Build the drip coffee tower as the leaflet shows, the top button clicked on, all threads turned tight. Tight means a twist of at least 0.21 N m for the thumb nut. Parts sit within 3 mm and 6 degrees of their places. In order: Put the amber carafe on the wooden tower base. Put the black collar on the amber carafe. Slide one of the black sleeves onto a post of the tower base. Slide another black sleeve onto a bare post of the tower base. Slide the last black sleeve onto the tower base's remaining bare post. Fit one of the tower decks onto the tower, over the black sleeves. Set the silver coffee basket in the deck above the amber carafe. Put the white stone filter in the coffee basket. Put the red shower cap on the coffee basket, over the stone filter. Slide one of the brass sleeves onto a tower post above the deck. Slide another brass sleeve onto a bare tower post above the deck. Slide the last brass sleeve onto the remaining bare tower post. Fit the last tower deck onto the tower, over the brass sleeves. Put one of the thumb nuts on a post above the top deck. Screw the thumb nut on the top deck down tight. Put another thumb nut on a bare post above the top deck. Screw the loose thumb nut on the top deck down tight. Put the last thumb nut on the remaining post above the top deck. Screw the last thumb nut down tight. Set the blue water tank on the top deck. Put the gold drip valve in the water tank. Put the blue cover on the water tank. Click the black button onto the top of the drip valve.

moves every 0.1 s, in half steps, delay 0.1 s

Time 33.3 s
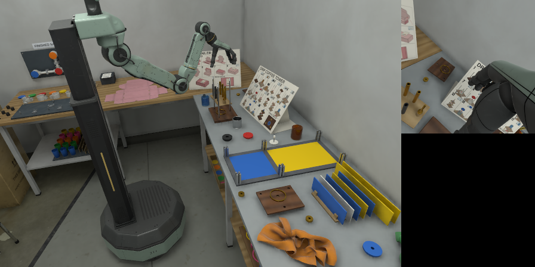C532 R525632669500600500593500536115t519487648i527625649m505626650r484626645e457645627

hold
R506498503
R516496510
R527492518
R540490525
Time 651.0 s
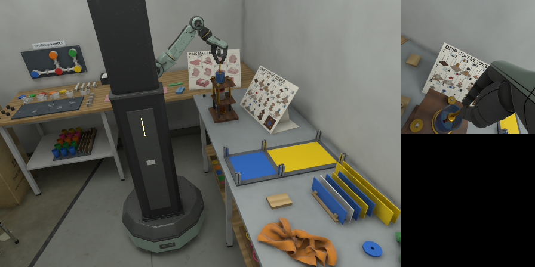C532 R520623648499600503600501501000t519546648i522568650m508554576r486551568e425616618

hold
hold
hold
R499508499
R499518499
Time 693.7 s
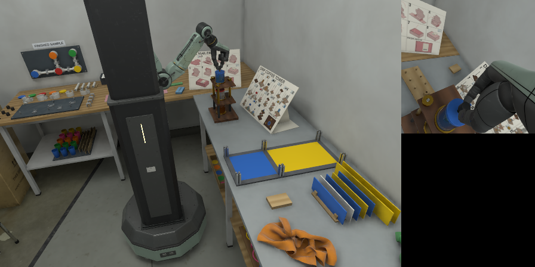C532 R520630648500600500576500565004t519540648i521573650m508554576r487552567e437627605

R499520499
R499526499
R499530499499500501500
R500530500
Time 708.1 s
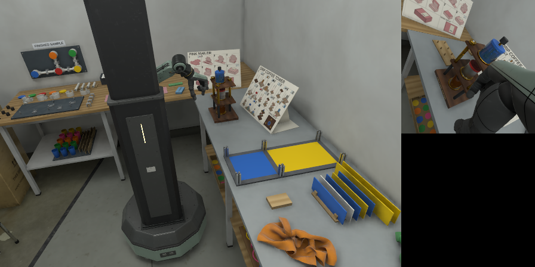C532 R486657611504600499570498571031t520521648i520591650m508553589r487548580e387631597

R497510494503508506500
R500514497
R499516499
hold
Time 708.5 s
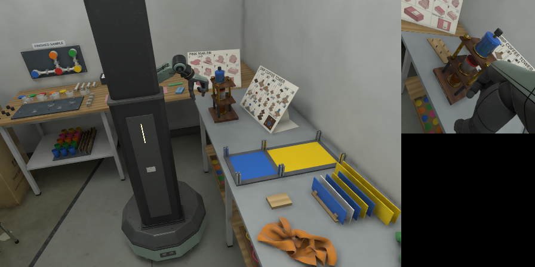C532 R486659610500600500574500567031t520521648i520591650m508553589r487548580e387631598

R500504500
hold
hold
R500494514496502496500t500503500i500498500
R500490528492502492500t500506500i500495500
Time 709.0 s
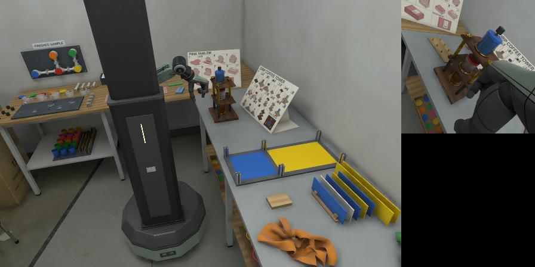C532 R486660610501600500574500567031t520521648i520591650m508553589r487548580e386630597

R499482538489504489500i500495500
R501474544486504486500t500504500i500495500
R503470545486504486500t500503500i500495500
R506464545486504486500t500503500i500494500
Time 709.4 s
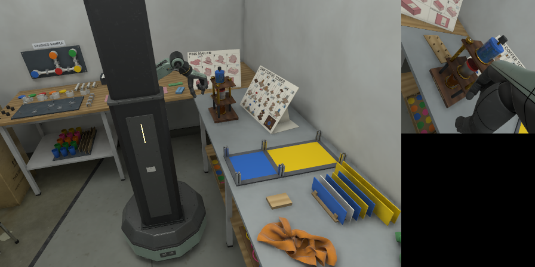C532 R487655618509599490576500565023t520527649i520585650m508553589r487548580e382630591

R510460544486504486500t499503500i500494500
R511458545486504489500t499504500i500494500
R513456547484504490500t500504500i501494500
R517450548482504490500t500504500i501494500
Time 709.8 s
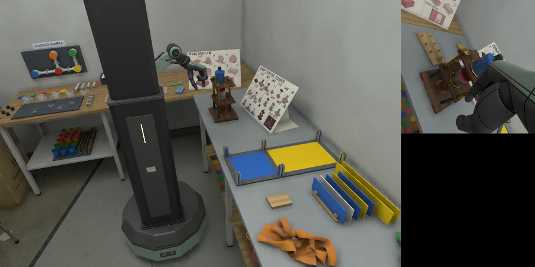C532 R489646627518596478578500562015t519531649i520578650m508553589r487548580e391631587

R520448551480506489500t500504500i501494500
R526444559479506490500t500504500i500494500
R530442566475506492500t500504500i500494500
R534444571473506493500t500504500
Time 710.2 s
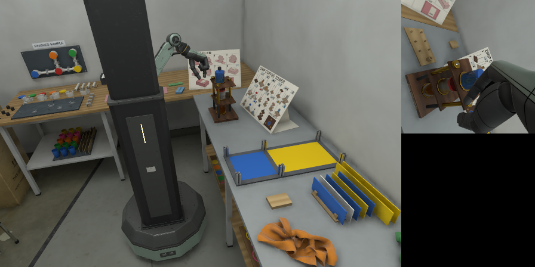C532 R494634639524589462581503559007t519536649i521571650m508553589r487548580e410632598

R540450573473506496500t500504500
R544460575472506497500t500505500
R547474578472506497500t500505500
R548490579472506500500t500501500i500499500
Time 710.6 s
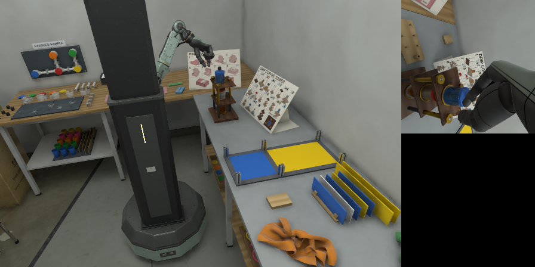C532 R503624654525578443584512553000t520541649i522568650m508553589r487548580e426627620

R545510573475506500500t500505498i501494498m500500499r500500499
R544530566479504501500t500502500i500500499m500500501r500501500
R541546558483504503500i500502500r500501500
R537560551486502503500m500500501r500500501
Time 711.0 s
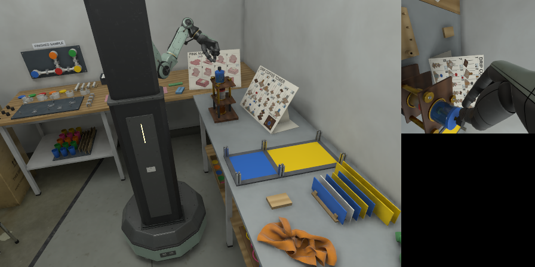C532 R513626669521566428586523545000t520545648i522565649m508553589r487549579e435620635

R531572545486502503500
R527588538490502504500
R523600531494500503500
R518604524496500501500
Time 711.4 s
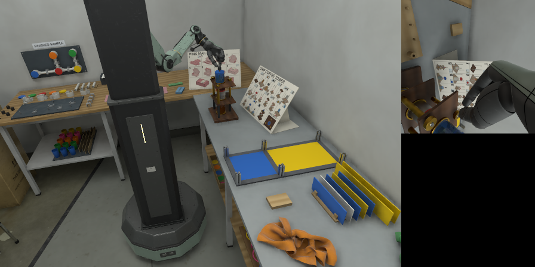C532 R520642679516558420587530540000t520545649i522568650m508553590r487548580e439615642

R514602520497500503500
R513592516499500501500
R511582514499500501500
R510574513
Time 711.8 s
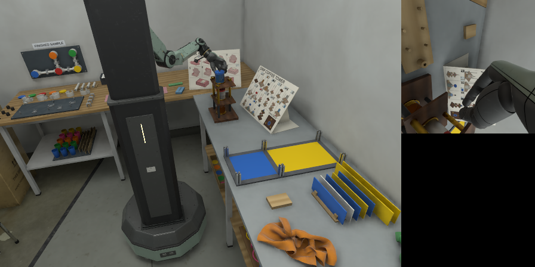C532 R523662683515554417587533537000t520545649i522568650m508553590r487548580e442610648

R508562508501498501500
R504550504
R501534501501500501500
R500522500
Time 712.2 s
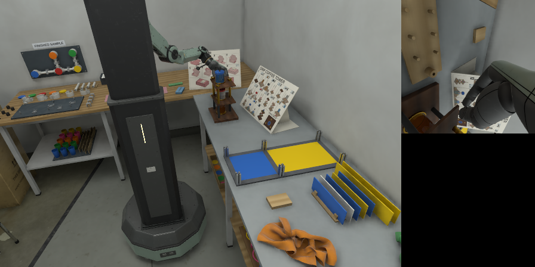C532 R524675685515553417586534537000t520545649i522568650m508553590r487548580e446605652

hold
R500504500
hold
hold
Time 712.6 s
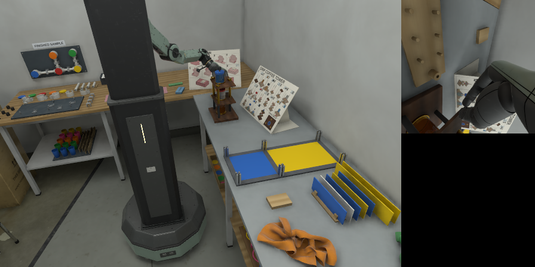C532 R524676685514554417586534537000t520545649i522568650m508553590r487548580e446604653

R501500484
R506500469
R507500456
R507498453
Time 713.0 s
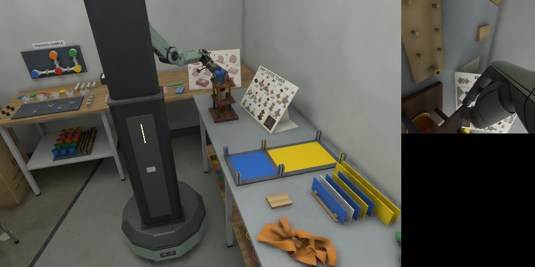C532 R525676680515554417586534537000t520545649i522568650m508553590r487548580e444609647

R508500452
R510502453
R508502452
R507500453
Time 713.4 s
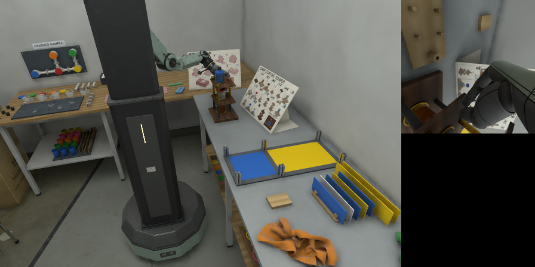C532 R527677669514554417586534537000t520545649i522568650m508553590r487548580e442616638

R506500460
R504500470
R503500477
R501500482500500500500
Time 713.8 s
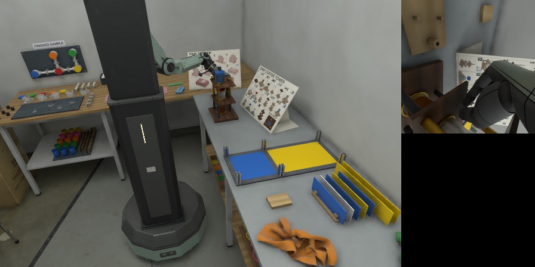C532 R528677662514554417586534537000t520545649i522568650m508553590r487548580e440619633

R501500487
R500500492
R497500494
R496500496
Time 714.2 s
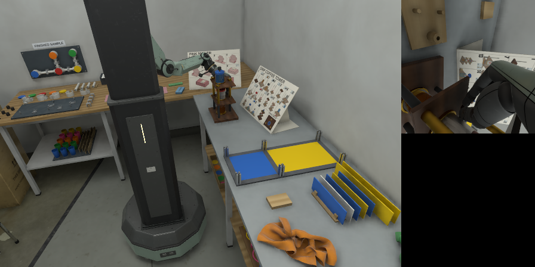C532 R528677660514554417586534537000t520545649i522568650m508553590r487548580e439620631

R497500497
R499500499
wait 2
R499500499
hold
R497500497
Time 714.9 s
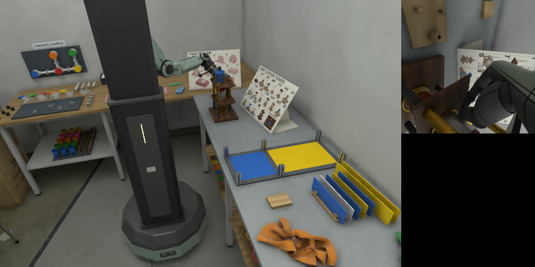C532 R528677659514554417586534537000t520545649i522568650m508553590r487548580e438620630

R496500499t500499500
hold
hold
hold
R504498507
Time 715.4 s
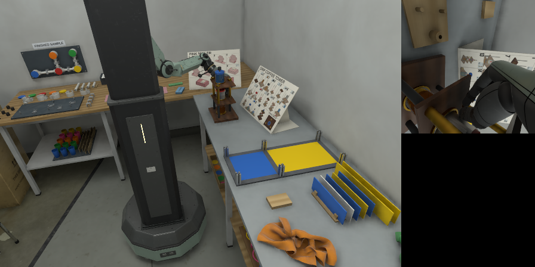C532 R527677659515554417586534537000t520545648i522568650m508553590r487548580e438621630

R509498517
R504500533
R496502544
R492500551
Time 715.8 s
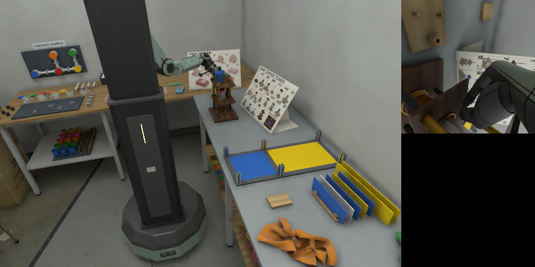C532 R528677664514554417586534537000t520544648i522568650m508553590r487548580e441617635

R490498552
R490498552
R490500552
R490500550
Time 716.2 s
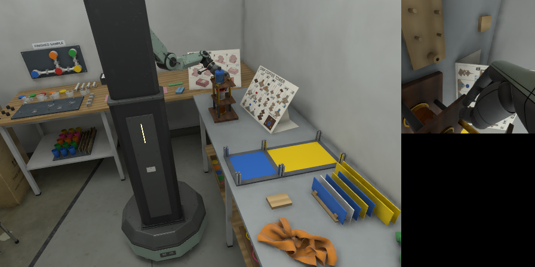C532 R526677676515554417586534537000t520544648i522568650m508553590r487548580e444611645

R490496547t500497500i500503500
R492482531t500494500i499506500
R492464514504500499500t500491500i499509500
R490448496504498499500t500489500i498510500
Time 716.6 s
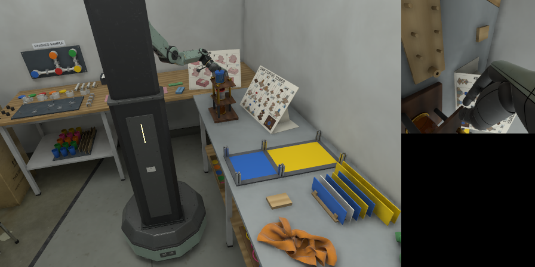C532 R524674684515554417586534537003t519541648i522572650m508553590r487548580e444608649

R490436487504498499500t500489500i498511500
R489426483504500499500t500489500i499511500
R487416482504500499500t500489500i499511500
R487410479504500499500
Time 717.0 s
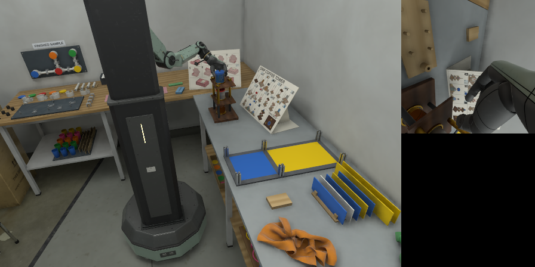C532 R522659682516557420586531540022t519527648i520585650m508553590r487548580e439615642

R484404476506500497500t500496500
R482402470506498497500
R476412462507498496500
R470422456510498496500
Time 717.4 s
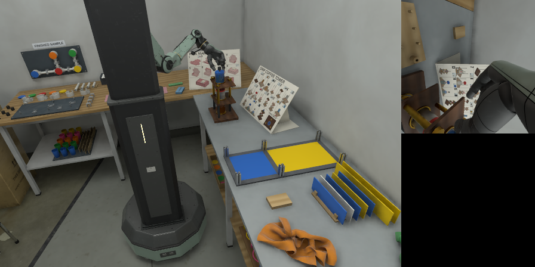C532 R518639676519562424586527544031t519522648i520591650m508553590r487548580e436619637

R466434449511498497500
R462446442516498499500
R459458436518496499500
R455474427523496497500
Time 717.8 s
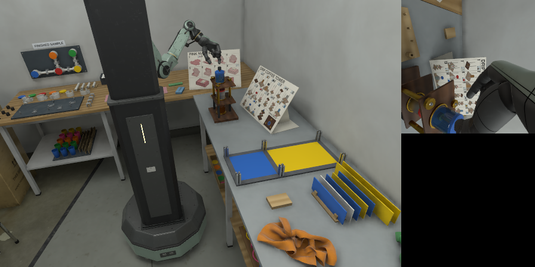C532 R511626665523570433585519549031t519522648i520591650m508553590r487548580e430624627

R450492419525496500500
R450512417528494503500
R453528417527494504500
R457540421527494507500
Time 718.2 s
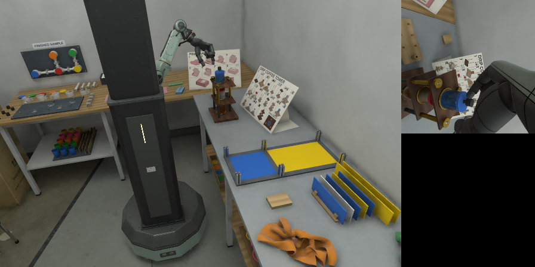C532 R500626649526583450582508556031t519522648i520591650m508553590r487548580e417631607

R462550425527494507500
R467554431525496508500
R473552439523496511500
R479548448520496511500
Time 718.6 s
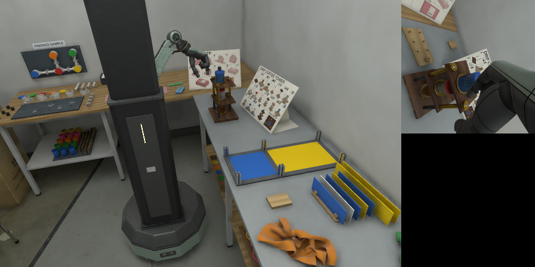C532 R492638634522592469580501560031t519522648i520591650m508553590r487548580e398632590

R483546452518496510500
R486544452517496511500
R490540453517496511500
R491536455514496511500
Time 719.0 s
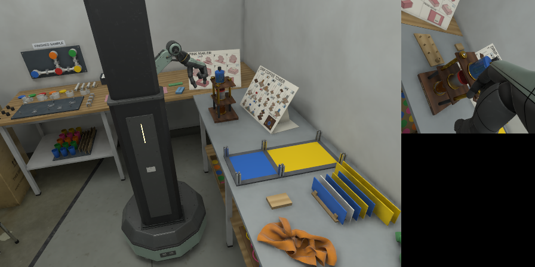C532 R488648624515597483577499563031t519522648i520591650m508553590r487548580e385630589

R493534456514494511500
R496528453514494514500
R499520453514496517500
R500518460511496514500
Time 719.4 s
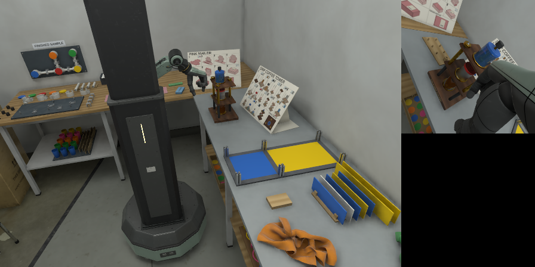C532 R486654614506600495575499566031t519522648i520591650m508553590r487548580e385630596

R500518475507498507500
R500518489503500503500
R499518496500500503500
R499512499
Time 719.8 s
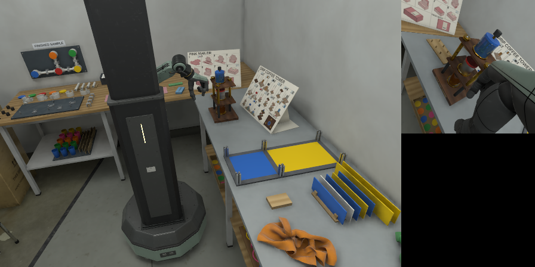C532 R486659610501600501574499567031t519522648i520591650m508553590r487548580e387631598

hold
hold
hold
R514490503501500501500t500502500i500499500
